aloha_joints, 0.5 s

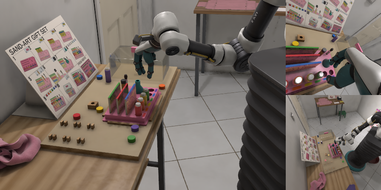R joints 0 24 118 -12 -106 68, 365 -413 988, 0 0 -100, 34 -94 0, 29, tips 15 25 124, 24 69 126, 7 69 126, -10 40 66, -21 39 59. Torso joints 452. Base. Camera 678 717 1541, -22 -85 -48, -96 28 -5
[-0.003, 0.417, 2.068, -0.206, -1.847, 1.192, 0.31, 0.015, 0.025, 0.124, 0.024, 0.069, 0.126, 0.007, 0.069, 0.126, -0.010, 0.040, 0.066, -0.021, 0.039, 0.059, 0.452, 0.000, 0.000, 0.000]

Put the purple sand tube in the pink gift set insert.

[-0.004, 0.417, 2.069, -0.206, -1.847, 1.193, 0.31, 0.015, 0.025, 0.124, 0.024, 0.068, 0.126, 0.007, 0.070, 0.126, -0.010, 0.040, 0.066, -0.021, 0.039, 0.059, 0.452, -0.040, -0.047, 0.065]
